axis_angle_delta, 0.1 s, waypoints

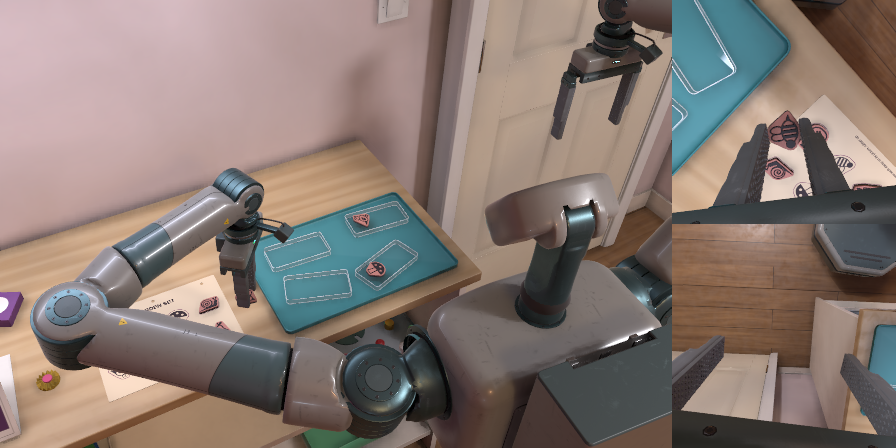R 455 -395 317, 0 0 -100, 0 100 0, 128. L 476 326 88, 2 3 -100, -85 52 0, 34. Base. Camera -389 473 1073, 68 -27 -68, -37 -93 0

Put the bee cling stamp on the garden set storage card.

right position: 0.0 0.0 0.0; rotation: -0.74 -0.66 -0.10 0.1
left position: -0.3 2.8 -0.2; rotation: -0.08 0.04 1.00 11.9; gripper: 2.4
base: 0.0 0.0 0.0
